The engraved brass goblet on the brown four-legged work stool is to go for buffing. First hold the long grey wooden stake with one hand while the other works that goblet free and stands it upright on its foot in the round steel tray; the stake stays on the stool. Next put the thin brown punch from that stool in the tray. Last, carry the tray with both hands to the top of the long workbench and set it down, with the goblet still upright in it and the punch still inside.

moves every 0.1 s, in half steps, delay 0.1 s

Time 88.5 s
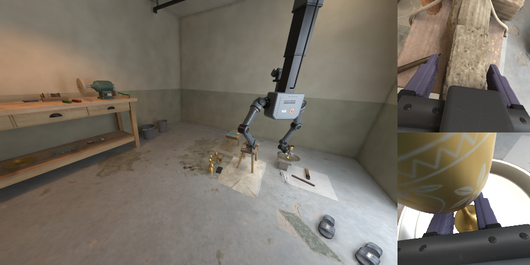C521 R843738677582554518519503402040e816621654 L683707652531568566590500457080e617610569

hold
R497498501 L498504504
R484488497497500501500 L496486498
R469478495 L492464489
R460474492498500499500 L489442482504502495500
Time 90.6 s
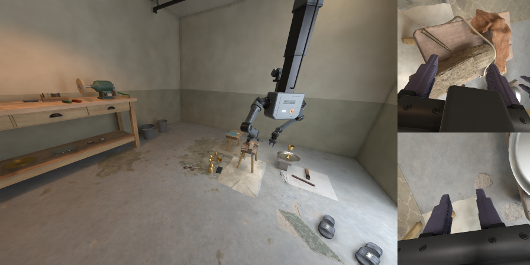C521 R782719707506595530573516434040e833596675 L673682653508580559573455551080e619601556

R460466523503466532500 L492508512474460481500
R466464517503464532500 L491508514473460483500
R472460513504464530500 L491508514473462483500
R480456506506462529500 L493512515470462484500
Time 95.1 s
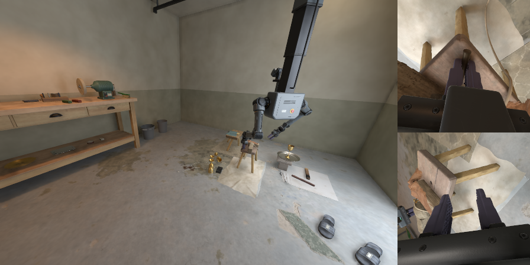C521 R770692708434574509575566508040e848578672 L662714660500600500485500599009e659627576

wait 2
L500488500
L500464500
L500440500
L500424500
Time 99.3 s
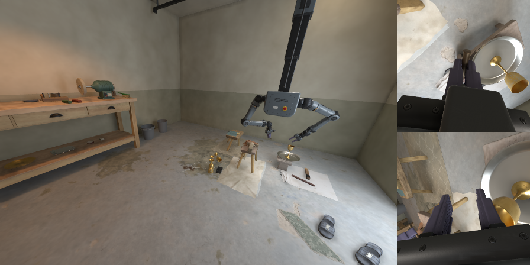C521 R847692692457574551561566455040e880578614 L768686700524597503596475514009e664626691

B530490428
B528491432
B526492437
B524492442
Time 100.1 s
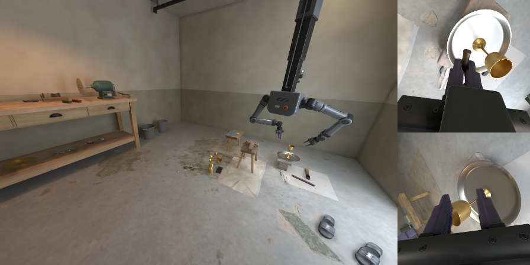C521 R876692663479575563540566436040e878578577 L806686699524597494594475478009e707626730

B509498478
B505499487
B502499495
hold
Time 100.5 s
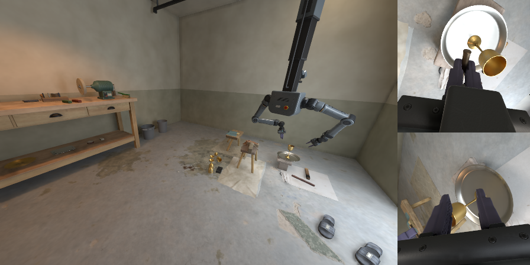C521 R880692657483574564537566434040e876578571 L812686698523597493593475473009e716626735

hold
hold
hold
hold
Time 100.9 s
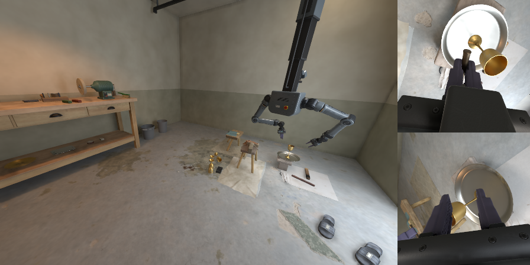C521 R879692657483574564537566434040e876578570 L812686698523597493593475473009e717626736

hold
hold
R494512495500500500480 L501520494
R489524490 L504546486
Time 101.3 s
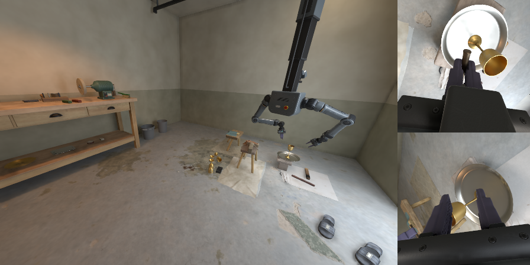C521 R879692657483574564537566434040e876578570 L812686697523597492593475473009e717626735

R483536485 L507570481
R479544479 L507588475
R471556473 L505604469500502500500
R468566470 L505610465e553512491
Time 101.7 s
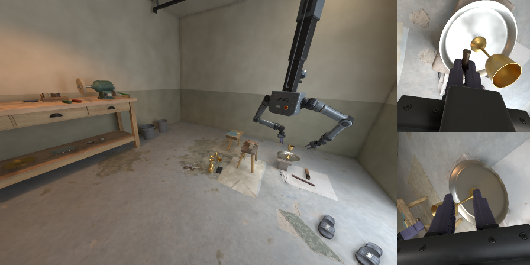C521 R875701653483574564537566434023e874582571 L813704693523597493593476473009e725627743

R465570466500502500500 L505612465e555514477
R466570469 L508610468499502497500e551516462
R466570469 L509602471e549516452
R466570469 L509590476e550512450
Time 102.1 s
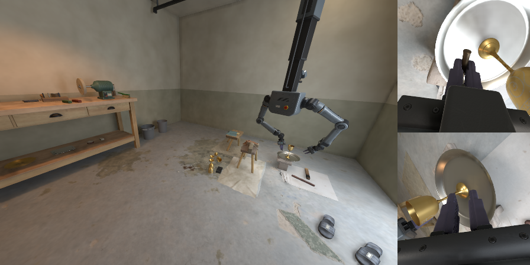C521 R867717646483574565536566434020e870592575 L815729686524597493593475471009e737630737

R466566469 L510572483e544508457
R469562472 L509554491
R473554478499502497500 L509542495
R477542483 L508536497
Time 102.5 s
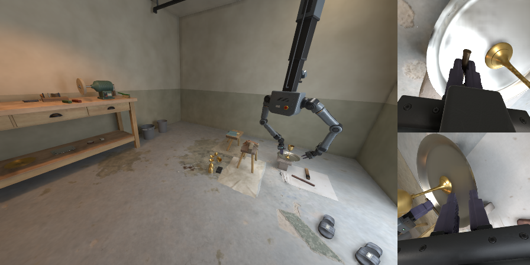C521 R860731640483574565536566434020e863603579 L817744683524597492592475471009e747632728

R486530487 L508532497
R493520490500500500500 L508528497
R496510494 L507514499
L502504501
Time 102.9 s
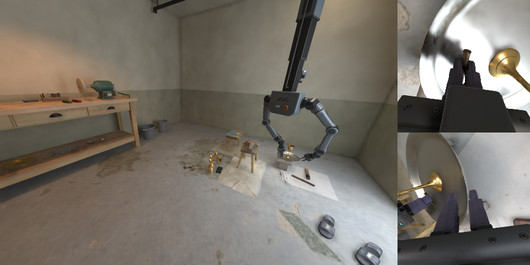C521 R857737637484574565536566434020e858609581 L819751682524597492592475471009e753632721

hold
hold
hold
hold
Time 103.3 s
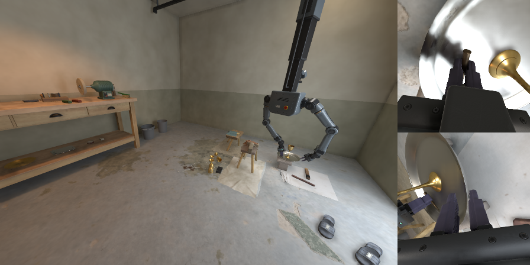C521 R857737637484574565536566434020e858609581 L819751682524597492592475471009e754632721

R501500498
R501500498
hold
hold
L500500500500500500511
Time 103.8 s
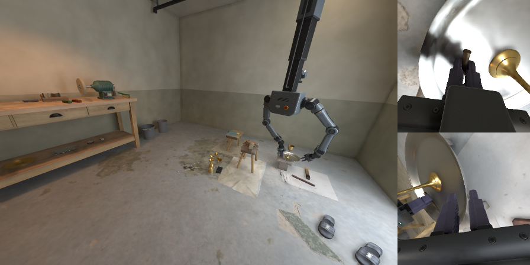C521 R857737637484574565536566434020e858609581 L819751682524597492592475471009e754632721

hold
hold
hold
hold
hold
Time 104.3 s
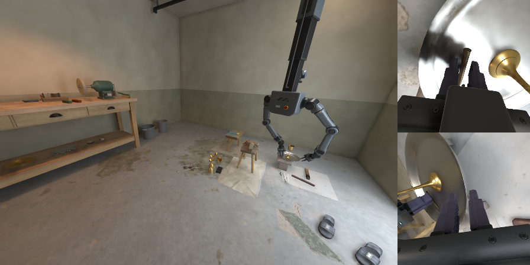C521 R857737637484575565536566434020e858609581 L819751682524597492592475471020e754632721

L500496500
L497480501
L491462505
L485444513502506496500e453498553
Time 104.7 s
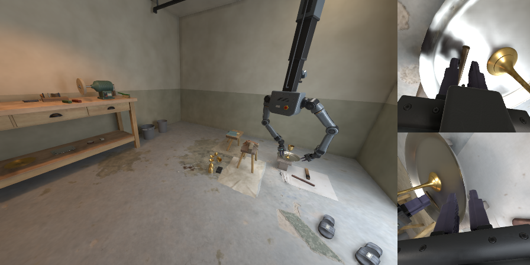C521 R857737637484575565536565434020e858609581 L819748682524597492592475471020e752632723

L484436521502512492500e451494568
L488450534504522482500e460488572
L495472544504532473500e471482572
L498484547501536470500e478480571
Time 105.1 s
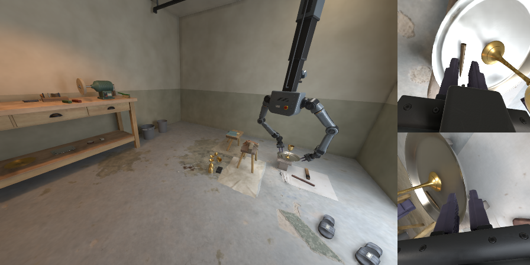C521 R857737637484574565536566434020e858609581 L816736688533594491585467459020e742631736

L499490550500538467500e482478567
L498498556498536466500e486476559
L496504560496534467500
L495510557494530471500
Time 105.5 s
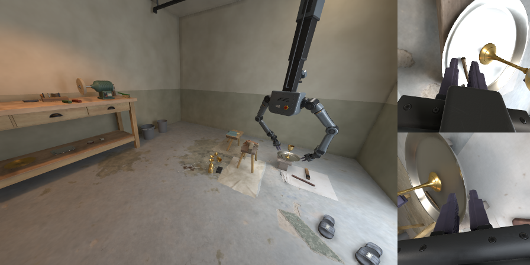C521 R857737637484575565536565434020e858609581 L815735700551583479560448439020e738626751

L495514553492524474500
L495512540491518481500
L496508527493512486500
L499504513
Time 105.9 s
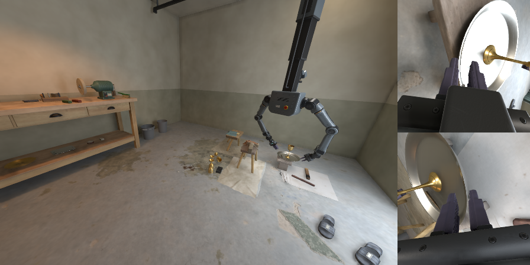C521 R857737637484574565536566434020e858609581 L814737711560572465538436433020e737623757

L501502503
hold
L500500500500500500500
R499502502 L501502498
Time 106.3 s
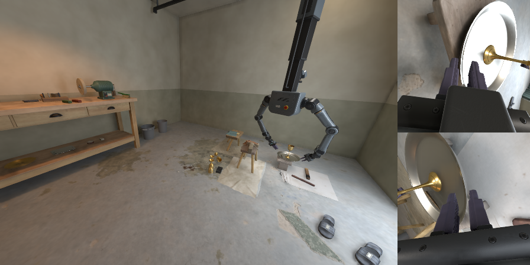C521 R857737637484575565536565434020e858609581 L814738711561571464536435433020e738623757

R498512510 L509512495
R495524520 L518522489
R494528526 L524526487
R495530529 L524528487
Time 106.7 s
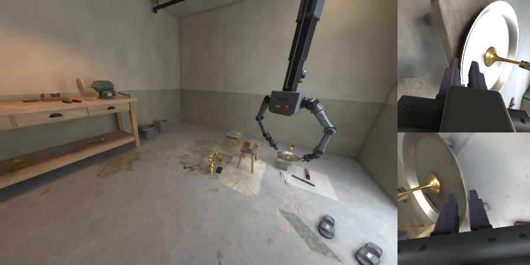C521 R856741640484574565536566434020e856612584 L817741710561571464536435433020e741625754

R496530527 L522528486500500500500
R494530526 L522528486
R493528523 L521526488
R495522520 L518522489
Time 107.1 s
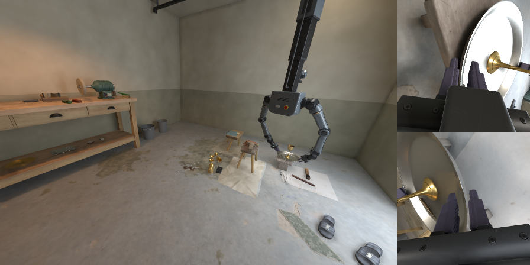C521 R855748646484574565536566434020e851618592 L822747707561570463536434434020e748628745

R497512512 L511512494
R498504504
L500500500
hold
hold
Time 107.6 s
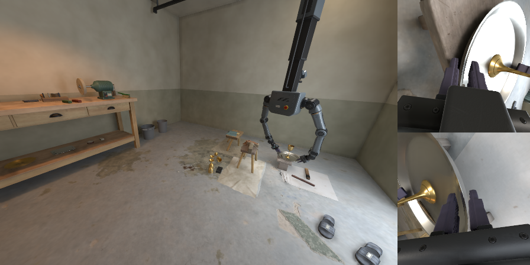C521 R854750648484574565536566434020e847622597 L824750706561570463536435433020e753629739

hold
R500500500500500500480 L500500500500500500480
R500500500
hold
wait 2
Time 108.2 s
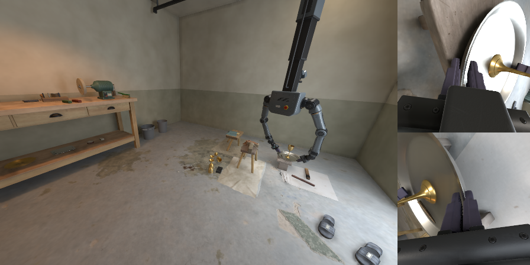C521 R854750648484574565536566434007e847621597 L824749705561570463536434434009e753629739

hold
hold
hold
hold
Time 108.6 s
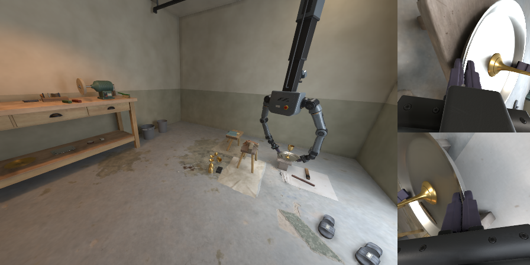C521 R855750648484575564534566433006e848621597 L824749705561570463534435432006e753629739

R500486496 L500488504
R500468496 L500470504
R502448496 L504448506e466482564
R502434496 L504432506e462474573
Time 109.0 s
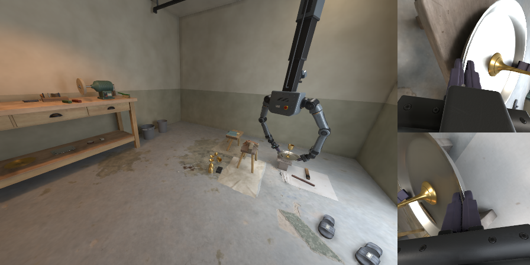C521 R854745648484575564534565432006e852618593 L823745705561571464534435432006e750629743

R502424496 L506422507e462472568
R500420496 L506420507e462470562
R504418497 L507418508e469470556
R508416497 L514416509e476468551
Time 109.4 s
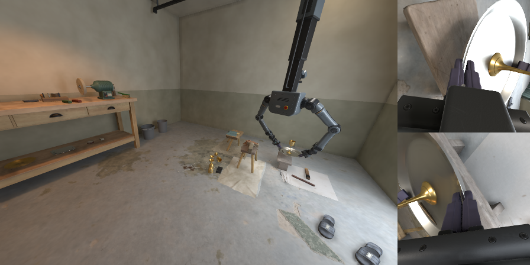C521 R855729648484575564534565432006e862605581 L824729705561571463534435432006e742623758

R522416501 L527416513496494500500e486470544
R533418504 L538418518
R545420508e525440474 L552420522
R555424510 L560424523
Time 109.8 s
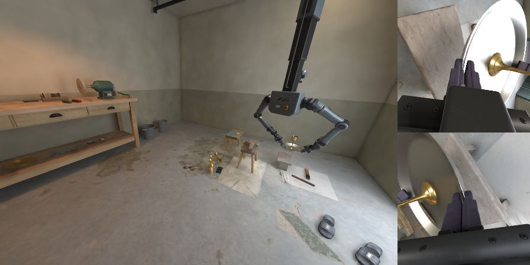C521 R860711650484575564534565432006e869591572 L829711707561570463534435432006e738616768

R563426512 L568426525
R565428513504494497500 L570428526
R565430513 L571430528497492501500
R567430513 L571430528e536480521
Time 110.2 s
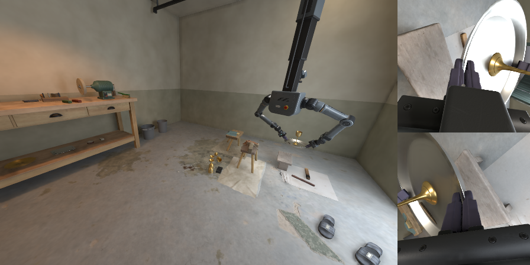C521 R874695653484575564535565432006e873580568 L843695710561570463534435432006e743612773

R567428513503494499500 L571430528
R567428513 L572428529
R567428513 L572428529497492501500
R565428513 L571430528
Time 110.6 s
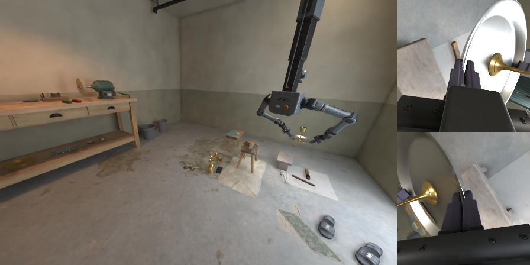C521 R888680658484575564535565433006e876572567 L857680714561570463534435432006e751608777

R565428513 L571430528
R567428513503494499500 L572430529499490502500e550476510
R568428514 L572428531
R568428514503494499500 L573428532
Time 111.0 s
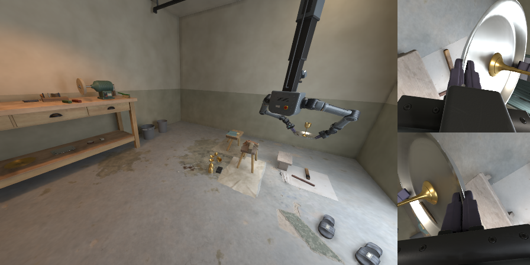C521 R903664661483575564535565433006e878566568 L871665718561570463535435433006e762604779

R567428512e517470517 L572430531
R566428511 L570430530
R567426512503492499500 L572430531497490501500
R567426513 L571430533
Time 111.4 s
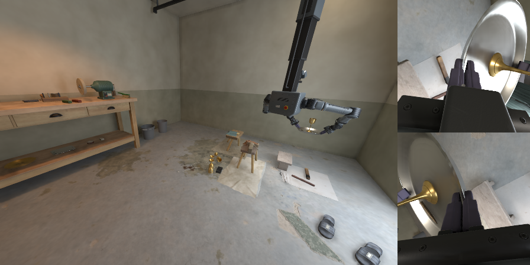C521 R917649666483575564536565433006e882560572 L886650722561570463535434433006e774598780

R567426513 L571428533499490502500e556458498
R567428513 L571428533
R567426513 L571428533
R566428511502492496500 L569432532499490502500
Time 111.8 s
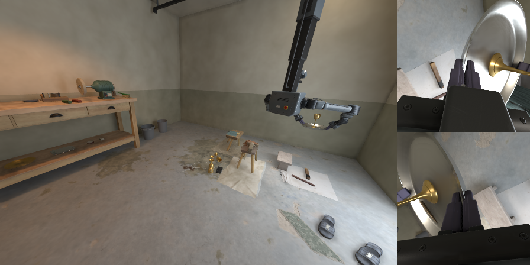C521 R932634670482575564536565433006e886555579 L901635726561570463535434433006e787590778

R559434510 L563438530
R551442508 L554446527499488502500
R538456504 L539458525
R523470502 L527472522
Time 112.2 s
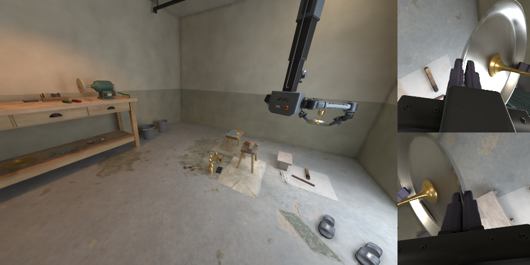C521 R944621673482575563537565433007e891549590 L913623730562569464535434434006e798582775

R512482497 L516486518
hold
hold
hold
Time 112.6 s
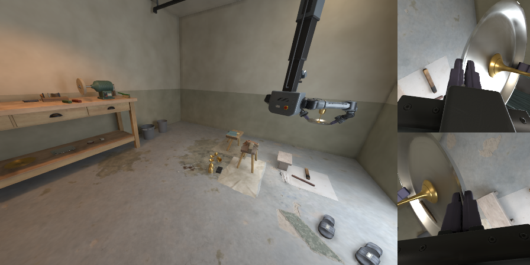C521 R947619674483575563537565433006e892547595 L915620731562569464535434434007e800579774

R501494494 L505498513
R501488494e500486500 L505492513e501486503
R501480494e500478500 L502482514e500478504
R501472494e500472500 L504474515e499474502
R501466494e500466500 L504468515e500468500
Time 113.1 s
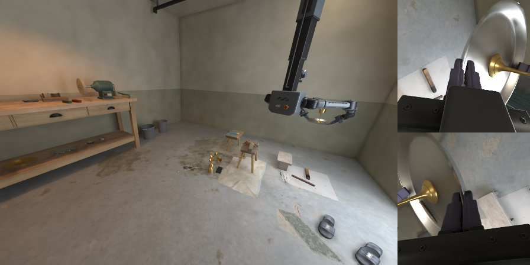C521 R947617674483575563537565433006e892545594 L915618731562569464536434434007e800576774

R501458494e500460500 L503460512e499460502
R501452494e500456500 L503454512e499456502
R501444494e499450497 L504448515e501454503
R501444494e499452497 L504448515e501454503
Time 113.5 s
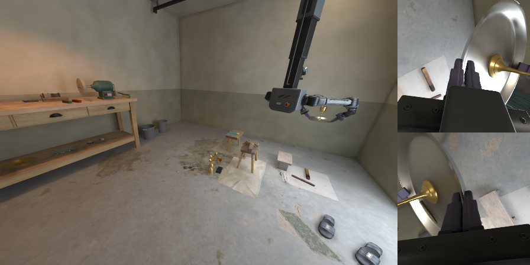C521 R947608674482575563537565433006e892537594 L915610731562570464536434434007e800568774

R499448493e500456500 L503452512e502456501
R499454493e500456500 L502458514e500456500
R499454493e500452500 L502456514e500456500
R501454494e500452500 L502456514e499456502
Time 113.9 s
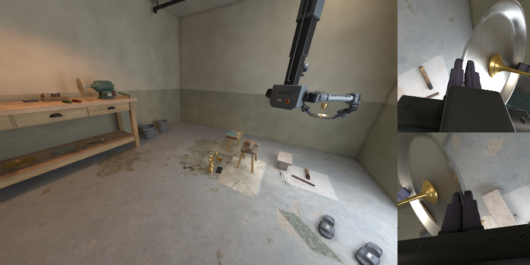C521 R947598674483575563537565433006e892527594 L915599731562569464536434434007e801558774

R501452494e500454500 L505456513e499456502
R501452494e500456500 L504456515e499456502
R499452493e500456500 L502456514e499456502
R499452493e500454500 L502456514e499456502
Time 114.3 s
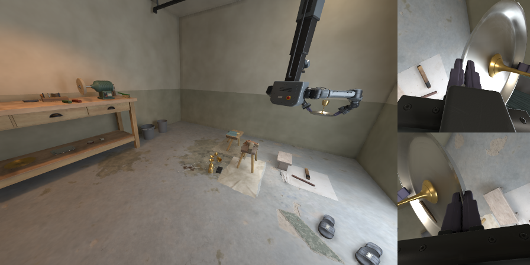C521 R947588674483575563537565433006e892517594 L915589731562569464535434434007e801549774

R501456494e500454500 L502458514e500456500
R501454494e499454502 L502458514e500456500
R501452494e500454500 L502456514e499456502
R501452494e500454500 L504454515e501456503
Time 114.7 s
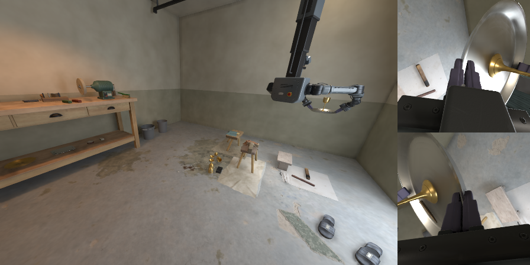C521 R947578674483575563537565433006e892507594 L915580731562569464536434434007e801539774

R499454493e500458500 L504458515e502458501
R499456493e500458500 L502458514e500458500
R499456493e500454500 L502458514e499456502
R501452494e500454500 L502454514e499454502
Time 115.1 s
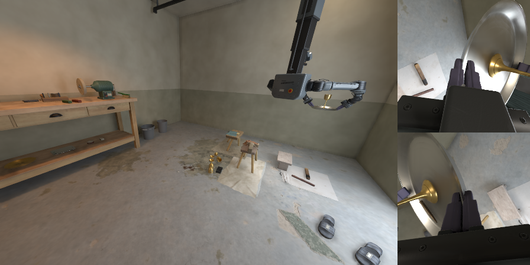C521 R947569674483575563537565433006e892498594 L915570731562569464536434434007e801529774

R501452494e500454500 L502456514e499456502
R501452494e500454500 L502456514e499456502
R499452493e500454500 L502456514e499456502
R501452494e500454500 L502456514e500456500
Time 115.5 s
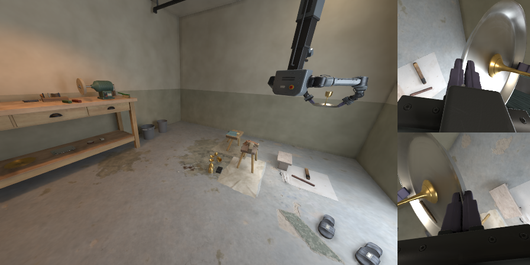C521 R947559674483575563537565433006e892488594 L915560731562569464536434434007e801520774

R501452494e500454500 L504454515e500454500
R501450494e500452500 L502454514e501454503
R499452493e500454500 L502456514e499456502
R499460493e500458500 L503464512e500460500
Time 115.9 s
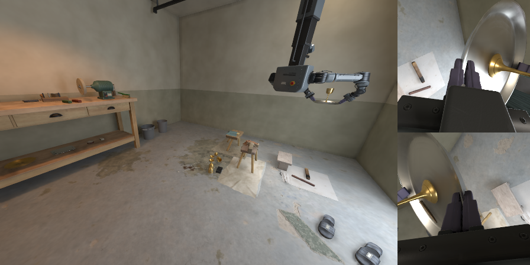C521 R947549674483575563537565433006e892478594 L915550731562569464536434434007e801510774

R499468493e500462500 L502472514e498462499
R501476494e501472503 L502478514e500474500
R501484494 L502486514e499486502
hold
